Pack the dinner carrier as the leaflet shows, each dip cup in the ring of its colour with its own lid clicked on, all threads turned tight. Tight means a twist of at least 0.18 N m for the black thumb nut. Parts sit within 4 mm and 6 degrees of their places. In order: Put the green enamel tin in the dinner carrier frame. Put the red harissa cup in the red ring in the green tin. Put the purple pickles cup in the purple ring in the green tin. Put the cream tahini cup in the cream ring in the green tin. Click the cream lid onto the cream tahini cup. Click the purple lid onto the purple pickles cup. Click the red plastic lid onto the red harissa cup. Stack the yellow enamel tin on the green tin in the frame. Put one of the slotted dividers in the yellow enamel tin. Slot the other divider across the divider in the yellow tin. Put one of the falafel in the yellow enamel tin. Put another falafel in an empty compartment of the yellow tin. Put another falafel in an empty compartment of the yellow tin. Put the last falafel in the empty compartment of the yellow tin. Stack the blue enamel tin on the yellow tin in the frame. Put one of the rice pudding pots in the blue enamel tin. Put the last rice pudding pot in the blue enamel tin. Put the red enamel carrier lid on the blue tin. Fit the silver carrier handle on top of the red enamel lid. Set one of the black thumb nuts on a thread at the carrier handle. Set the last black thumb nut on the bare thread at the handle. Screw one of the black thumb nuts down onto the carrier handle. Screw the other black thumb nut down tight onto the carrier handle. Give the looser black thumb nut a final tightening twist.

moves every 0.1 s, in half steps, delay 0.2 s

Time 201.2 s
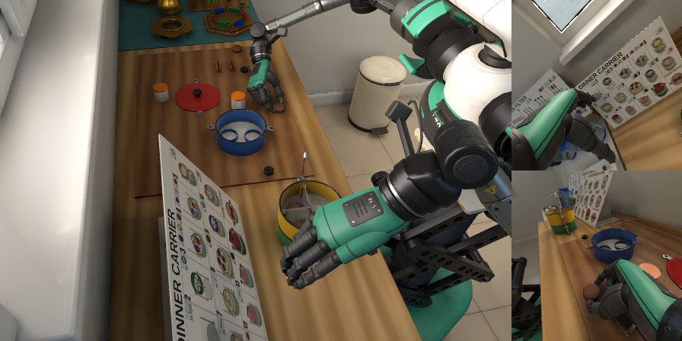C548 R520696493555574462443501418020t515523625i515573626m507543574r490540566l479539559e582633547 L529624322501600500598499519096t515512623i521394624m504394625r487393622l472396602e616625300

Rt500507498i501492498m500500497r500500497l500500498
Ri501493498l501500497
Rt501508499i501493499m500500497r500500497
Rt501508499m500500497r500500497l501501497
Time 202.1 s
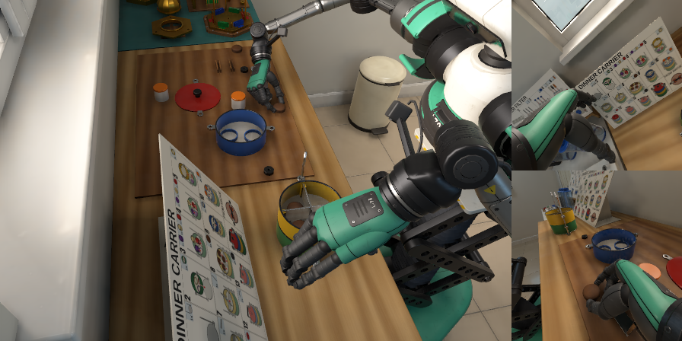C548 R520696493555575462443501418017t515525624i515570626m507543569r491540561l479540555e582633547 L529624322501600500598499519096t515512623i521394624m504394625r487393622l472396602e616625300

R507436483502500504500
R523426455504500508500
R538430428506500512500m500500499r499501499l500501499
R547440413509500514500
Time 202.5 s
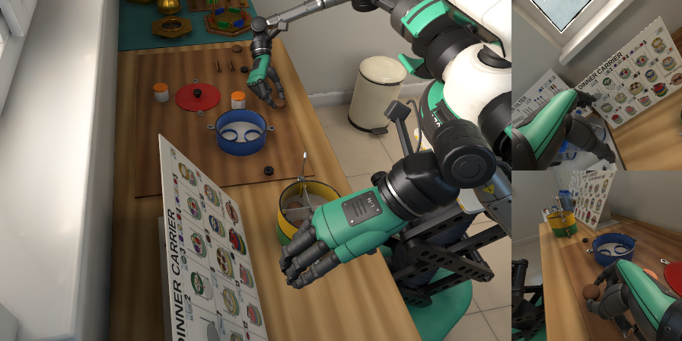C548 R520692493555575463443501418017t515525624i515570626m507544566r490540559l479540553e584632548 L529624323501600499598499519096t515512623i521394624m504394625r487393622l472396602e616625300

R549448407511500516500
R548450404511502516500
R550450402509502514500
R550452402509500514500
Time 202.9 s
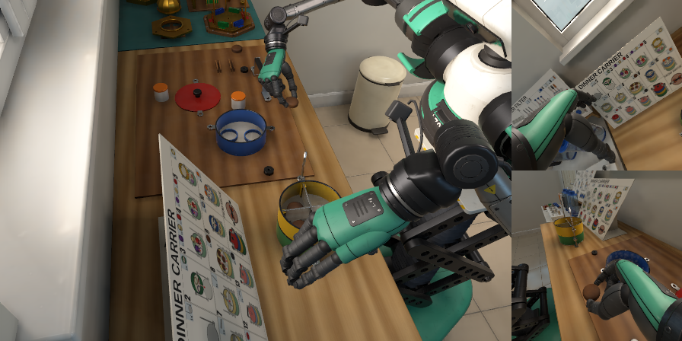C548 R527679479548581467443501418018t515525624i515570626m507544565r490541558l478541552e592629550 L529624323501600499598499519096t515512623i521394624m504394625r487393622l472396602e616625300

R548454401511500516500
R542458399510500517500
R537462396510500517500e437492481
R531466391510500517500e418484467
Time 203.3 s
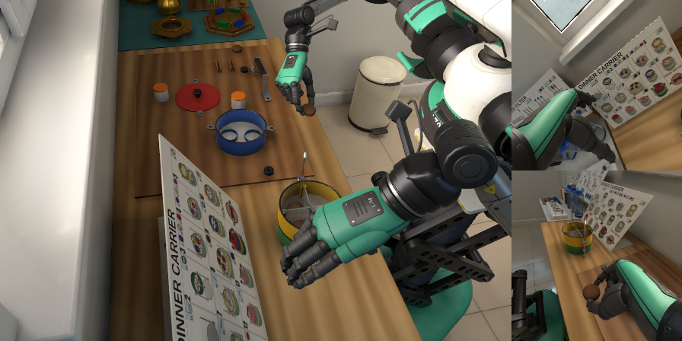C548 R537670460539588473443501418018t515525624i515570626m507544565r490541558l478541552e591628550 L529624323501600499598499519096t515512623i521394624m504394625r487393622l472396602e616625300

R525470389511502518500
R520478385513502517500
R514482383511502518500
R507486383511502518500
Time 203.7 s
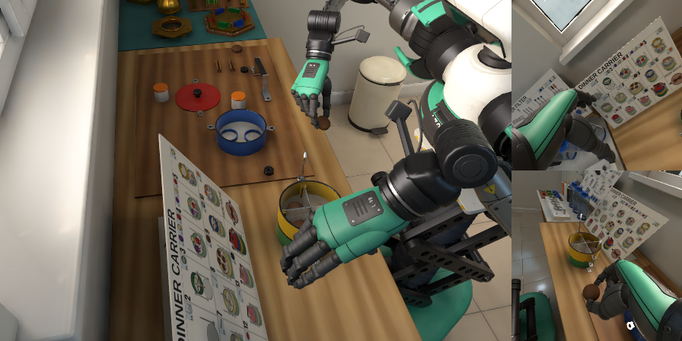C548 R544662436527595482443500418018t515525624i515570626m507544565r490541558l478541552e576625544 L529624323501600499598499519096t515512623i521394624m504394625r487393622l472396602e616626300

R499492383511502518500
R495498382511500518500e413460372
R492500382511500518500e431458365
R489502383511502518500e447462359
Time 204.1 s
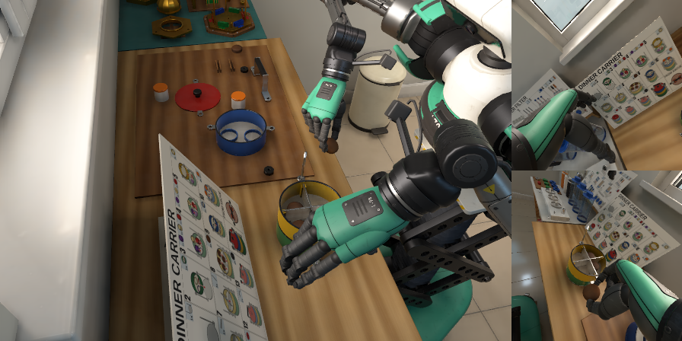C548 R546659413515598490442501418018t515525624i515570626m507544565r490541558l478541552e554618524 L529624323501600499598499519096t515512623i521394624m504394625r487393622l472396602e615626300

R489502383510502517500e462472360
R489506383510502517500e476476361
R491514404509500514500e488486384
R494530441506500509500e496500425
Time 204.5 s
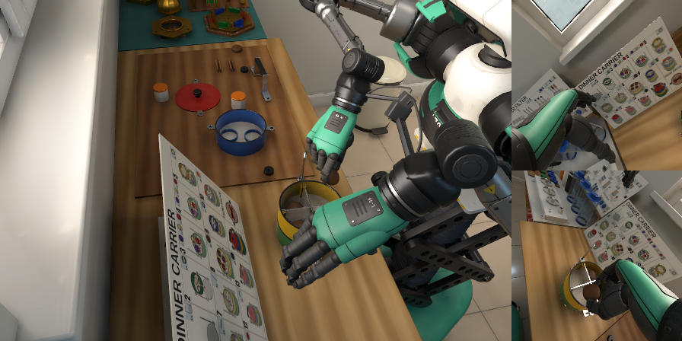C548 R544660390503600498442500418018t515525624i515570626m507544565r490541558l478541552e542611496 L529624322501600499598499519096t515512623i521394624m504394625r487393622l472396602e616625300

R495534476
R496522495499502502500
hold
hold
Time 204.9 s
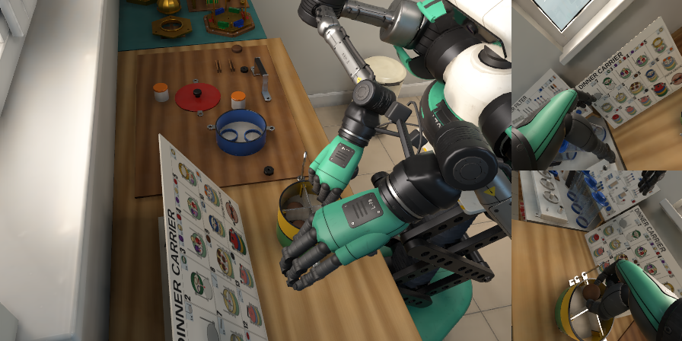C548 R543665376496600503442500418018t515525624i515570626m507544565r490541558l478541552e541610479 L529624322501600500598499519096t515512623i521394624m504394625r487393622l472396602e616625300

hold
hold
hold
hold
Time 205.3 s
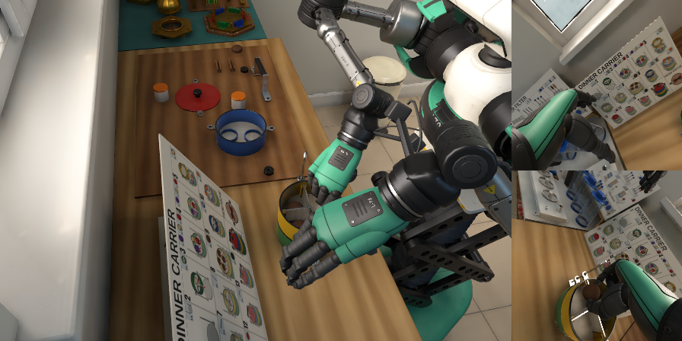C548 R543666376496600503442500419018t515525624i515570626m507544565r490541558l478541552e541610479 L529624322501600500598499519096t515512623i521394624m504394625r487393622l472396602e616625300

hold
R511510506
R518522509500498500500
R517538507
R508548503
